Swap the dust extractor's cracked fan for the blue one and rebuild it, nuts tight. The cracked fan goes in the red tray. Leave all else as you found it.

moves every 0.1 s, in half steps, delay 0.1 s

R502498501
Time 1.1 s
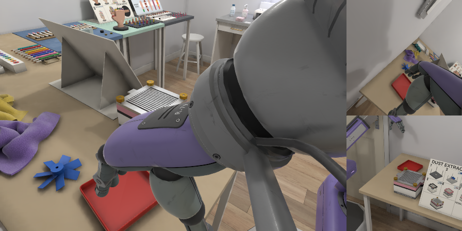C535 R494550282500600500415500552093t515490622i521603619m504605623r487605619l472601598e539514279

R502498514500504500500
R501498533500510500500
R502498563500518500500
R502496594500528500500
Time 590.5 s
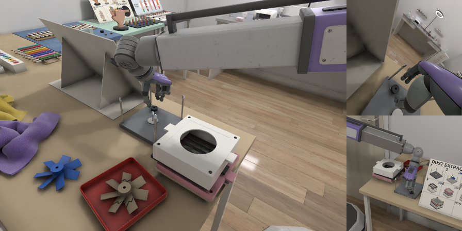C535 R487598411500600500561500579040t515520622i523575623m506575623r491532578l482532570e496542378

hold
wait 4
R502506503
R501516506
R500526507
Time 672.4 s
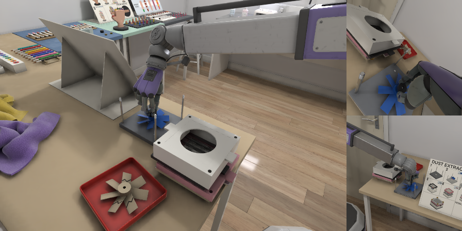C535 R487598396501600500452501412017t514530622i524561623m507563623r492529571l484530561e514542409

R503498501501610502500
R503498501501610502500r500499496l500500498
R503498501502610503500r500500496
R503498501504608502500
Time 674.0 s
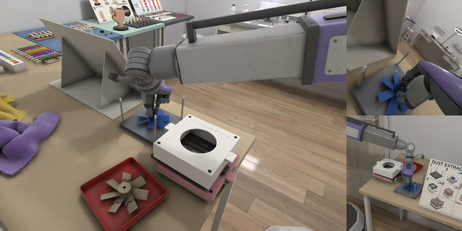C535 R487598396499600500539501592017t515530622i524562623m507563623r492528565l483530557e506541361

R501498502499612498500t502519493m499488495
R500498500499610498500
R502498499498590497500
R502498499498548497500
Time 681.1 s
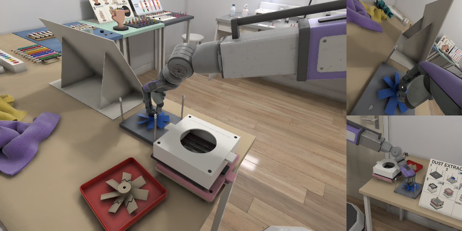C535 R487598396500600498443501582018t515531622i524563623m507564623r492528565l483531557e528541367

R500498500502608499500
R501498502502610499500
R501498502501610497500
R500498500501610497500
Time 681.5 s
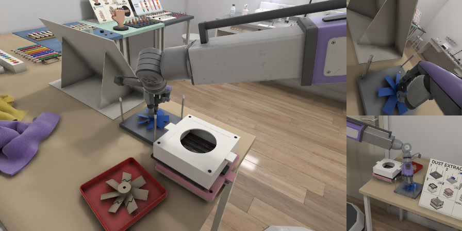C535 R487598396499600499519501598018t515530622i523563623m507563623r492529565l483531557e509542361

R500498500501610497500
R501498502499610498500
R501498502498608497500
R501496502498574497500
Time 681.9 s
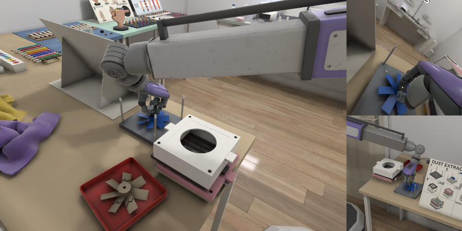C535 R487598396499600501584501555018t515530621i523562623m507563623r492529565l483531557e490542370

hold
hold
R502498499m498488495r499500498
hold
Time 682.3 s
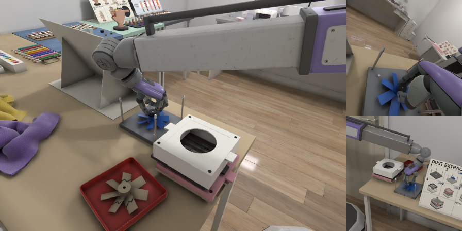C535 R487598396500600500597500525018t514530621i523562623m507563623r492529565l483531557e484543377

hold
R502496499500502500500
hold
hold
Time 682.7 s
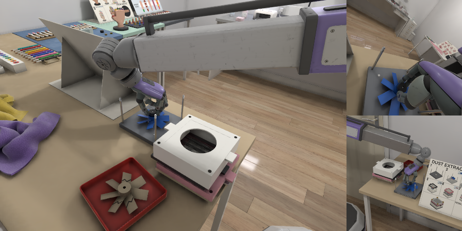C535 R487598396501600500597499525017t515531621i523563623m505563623r492529564l483531556e484543377

R502498499498496501500t501512496i499494498m500493497r500500499
R502498499498486501500t500502500i500499500m500499500r500500499l500500501
R502498499501450502500t500499500i500501500m500501500r499500500l500500499
R502498499501414502500r499500500l501500500
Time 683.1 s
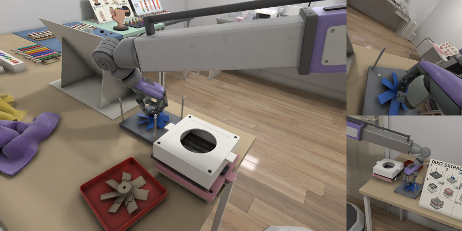C535 R487598396500600499596500529019t515530622i524564623m505564623r492529565l483531556e484543376

R503498501500396500500t499499500m500501500r500500499l501500500
R503498501500390500500i500500499m500501500r501500500
R503496501501390502500t500496500i500504500m500504500
R503496501501390502500t500496500i500507500m500506500r500501504l500500506
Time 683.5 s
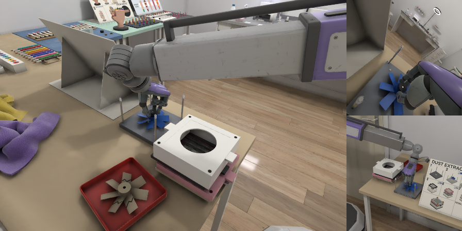C535 R487599396501600499546501589022t515529622i524566623m505566623r492529565l483531556e503542362

R503498501501392502500i500505499m501505499r499501506l499500505
R503498501502390503500i500502499l499501510
R504496500500390504500m501500500r499500503l500500505
R504496500499392503500r500501503l500500506
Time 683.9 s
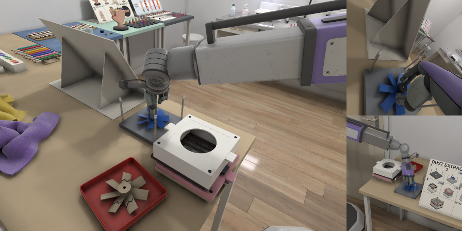C535 R487599396501600499479501598031t515525622i524571623m506571622r492529570l482531562e518541362

R504498502499398503500r500501503l500500505
R502498503499406503500r500501503
R502496503499410503500r500501503
R502496503499410503500r500501503l500501502
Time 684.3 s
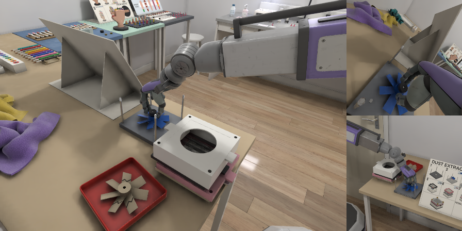C535 R487599396502600500418502557031t515525622i524571623m506570623r492531575l482531568e532541372

R502496503498406504500
R502496503498400504500
R501496502497394502500l500501501
R501498502498390501500
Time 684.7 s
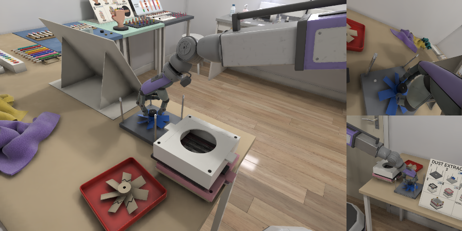C535 R487598396501600501400501492031t515525622i524571623m506570623r492532578l482531570e534541388

R501498502498390501500
R501496502497390499500
R502498503497392499500
R502500503497392499500
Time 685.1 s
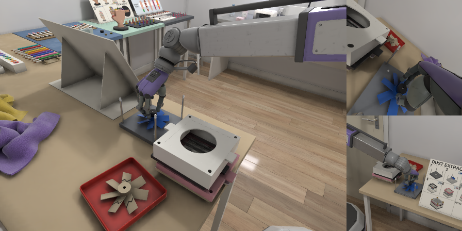C535 R487598396500600502436501423031t515525622i524571623m506570623r492532578l482532570e521542404

R501500502497390499500
R501498502499390498500
R501498502498404497500
R501498502498444497500
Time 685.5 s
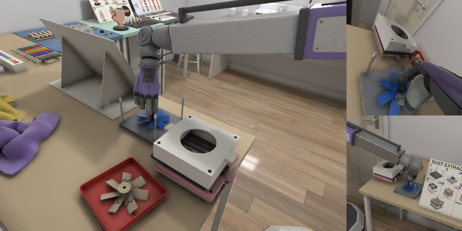C535 R487599396499600501511501401031t515525622i524571623m506570623r492532578l482532570e502543409

hold
hold
R502498499502500499500i500502500m500499500
Rt500504500i500498500m500496500
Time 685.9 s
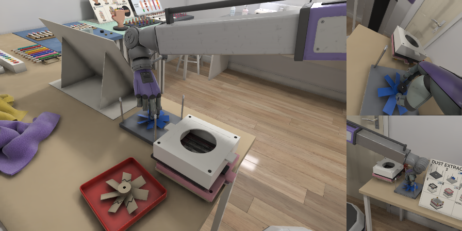C535 R487599396500600499534500406031t515525622i524571623m506570623r492532578l482532570e495543408

Rm500495500
Rt500504500m500495500
Rt500499500i500498500m500495500
R503496501i500498500m500495500
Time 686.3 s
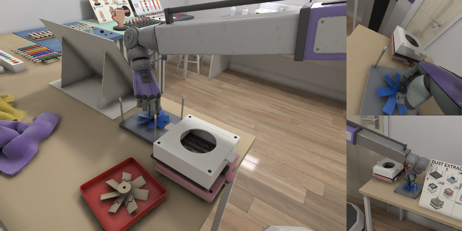C535 R487599396500600500534500406025t515527622i524569623m506566623r492532578l482532570e495543408

Ri500497500m500495500
Rm500500499
Ri500497500m500500499
hold
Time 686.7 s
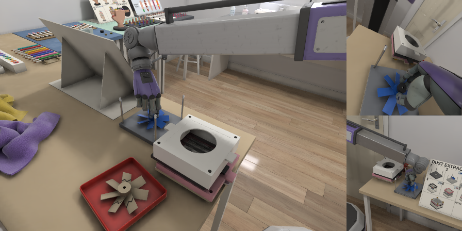C535 R487599396500600500534500406024t515526622i524566623m506563623r492532578l482532570e495543408

Ri500497500
Ri500497500
Ri500497500
Rt501503500i500501500
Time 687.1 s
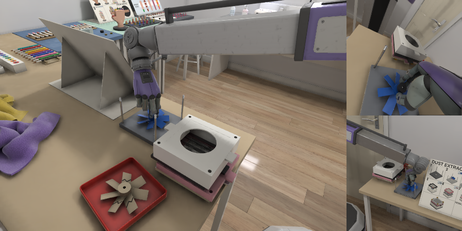C535 R487599396500600500534500406023t515526622i524563623m506564623r492532578l482532570e495543408

Rt502514496i499495498m500493497r500499497l501500498
Rt503523492i498490497m499488495r500499496l502499496
Rt502519493i499491497m499490496r500499496
R502498499500530500500t502519494i499490498m499489496r500499496l502499496
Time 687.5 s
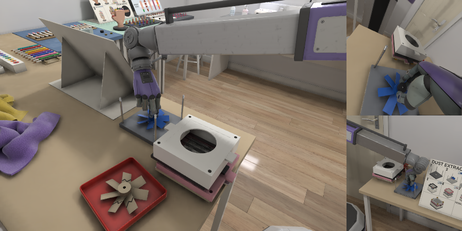C535 R487599396500600500534500406018t516530621i523562622m506562622r492531576l483532567e495543408

R502498499500570500500t501518494r500499496l501499496
R503498501501594502500t501519493r500499496
R503498501499602503500t502522491i498490497m500488495r500499496l501499496
R503498501499602503500t503525490i498488497m500486494r500499496l501500496
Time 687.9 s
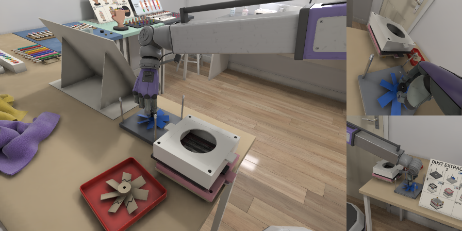C535 R487599396501600500475500403017t514530621i524561623m506562623r492530571l483530562e510543410

R502498499501604502500t504526489r500499496
R502498499501602502500r500499496l500500498
R503498501501602502500r500499496l500500498
R503498501501602502500r500500496
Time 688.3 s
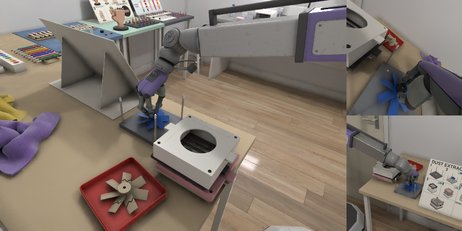C535 R487599396501600500421501439017t514530621i524560622m506562623r492528568l483530559e524542403

R503498501501602502500
R504498500501602502500
R503500498503598501500
R503498498503596501500t506526489i497489496m499485493r500500497l500501500
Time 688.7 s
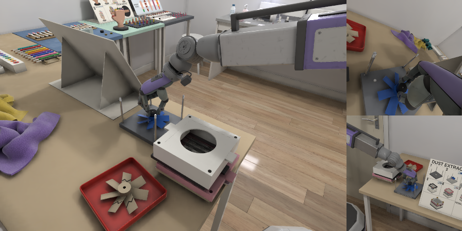C535 R487599396501600499400501509016t513530621i525560622m506563623r492528565l483530557e534541387

R503498498503592501500
R502498499503590501500
R502498499502592499500
R502498499502584499500
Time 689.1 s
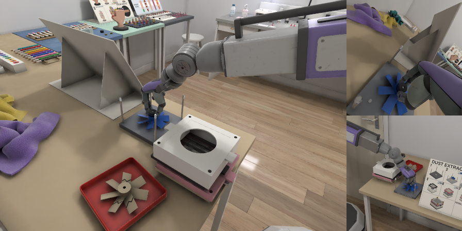C535 R487599396500600499428501569016t514531621i524562622m505563623r492528564l483531556e532541371

R500496500504550500500t507524490i497487496m500484493
hold
R503498501502504499500
Rt511524489m500484492
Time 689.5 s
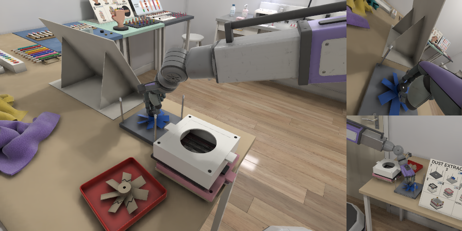C535 R487599396500600500452500588015t511531621i524561622m505563623r492528564l483531556e526542364

hold
R503496501500506500500
R503496501500520500500
R503498501500532500500
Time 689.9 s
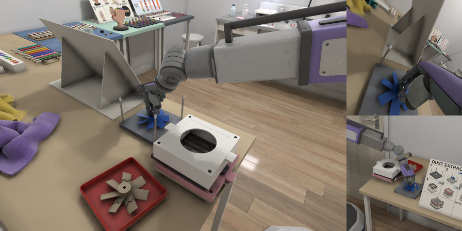C535 R487599396500600500455500589016t511531621i524561622m506563623r492528564l483531556e526542364

R503498501500538500500
R503496501500538500500t512524490i497487496
R503496501500538500500
R504498500499540498500
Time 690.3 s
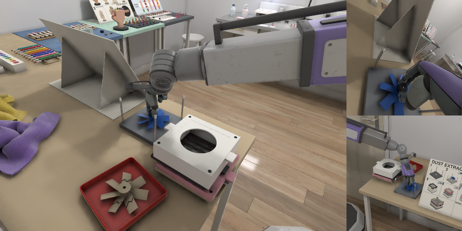C535 R487599396499600500480500598016t511531621i524561622m506563623r492528564l483531556e520542361

R504498500499540498500
R504496500500534500500
R504496500500520500500t513525489m499482491
hold
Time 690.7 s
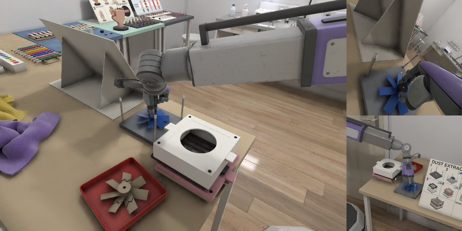C535 R486599396499600500505500600016t511531621i524560622m506564623r492528564l483531556e513542360

hold
R507496500499500498500t510517494i498492498m499487495r500500499
R507496500500490500500t503504499i499498500m500497499r500500499
R507496500500456500500t500499500i500501500m500501500r499500500
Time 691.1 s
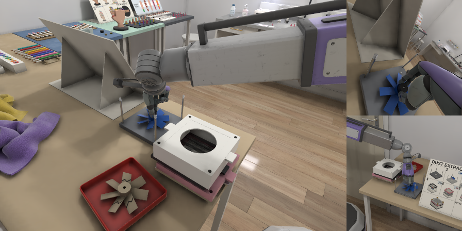C535 R486599396500600500502500600016t511531621i525561622m506564623r492528564l483531556e513542360

R505498501499422498500r499500500
R504498500498404501500t499499500i500501500m500501500r500500499
R503498501499406503500i500501500m500501500r501500500
R503498501501440502500t499497500i500505500m500504500
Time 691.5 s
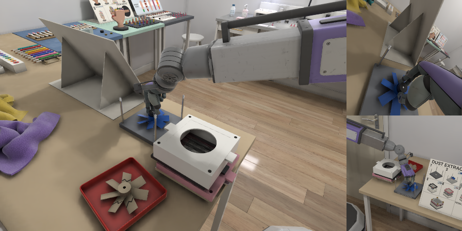C535 R487599396501600499450501587021t511529621i525563623m506566623r492528564l483531557e524541364

R503496501501476502500t501494500i500510500m500505500r500500503l500499504
Rt503495500i499508499r499501509l500499507
Ri499503499l500500506
R501498502t503502501i499492499m500496499r499503510l499502511
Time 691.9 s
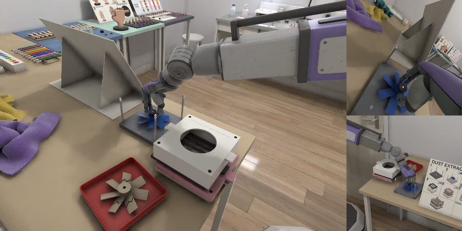C535 R487599396500600500436500577032t512524621i524572623m506571623r492529570l483530561e530541367

Rt502505501i500495500m500494500
Rl500502506
Rt501505500i500497500m500495500
Rt500505500i500495500m500494500
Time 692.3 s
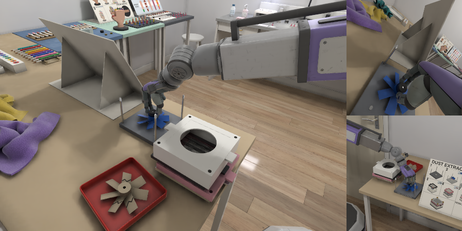C535 R487599396500600500436500577023t515528622i524566623m506565623r492531578l482532570e530541367

Rt501500500m500494500
Rt500501500i500499500m500498500
Rt501512496i499495499m500494497r500499498l500500499
Rt503523491i498490497m500489494r500499496l501499496
Rt504530487i497486496m499485492
Rr500499496l502499496
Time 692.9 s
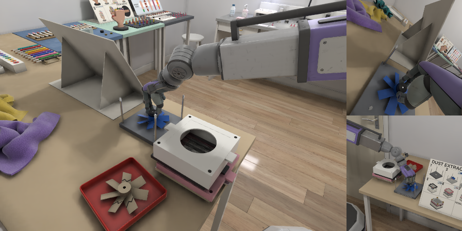C535 R487599396500600500436500577018t515530622i524563623m506563623r492531577l482532569e530541367

Ri498486496r500499496l502500496
R503498501500502500500r500499496l501500496
R503498501500516500500r500499496l501499496
R502498499500530500500t502520492i498490497m501489495r500499496l500499496
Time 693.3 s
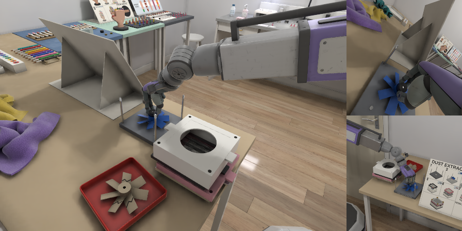C535 R487599396500600500437500578017t515531622i524562623m505562623r492530572l483531563e530541367

R503498501500536500500t502519493r500499496l500500496
R503498501500538500500t503519493i498491498r500499496
R503498501500538500500r500499496l500500498
R503498501500538500500t506522492i498490498m499485494r500500496
